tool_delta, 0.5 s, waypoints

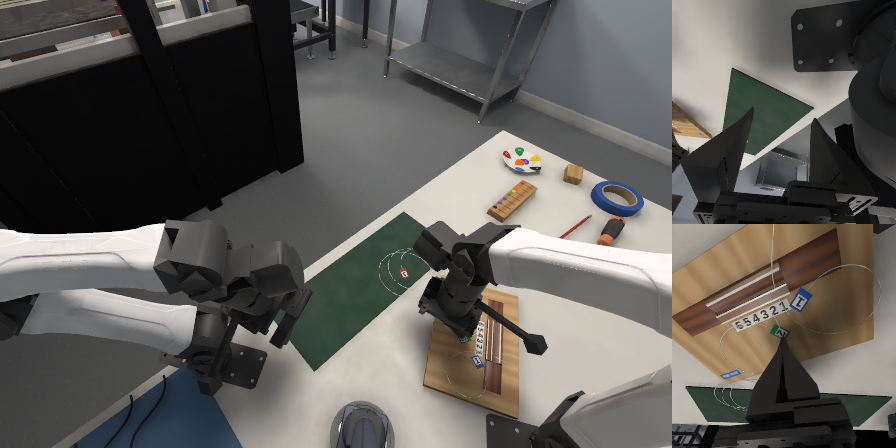R 240 613 244, -1 100 1, -52 0 -85, 0. L -120 563 233, 24 93 27, -84 6 54, 75. Camera 642, 0 76 65, 100 0 0

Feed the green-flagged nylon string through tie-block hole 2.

R509499501500499501500 L500500500
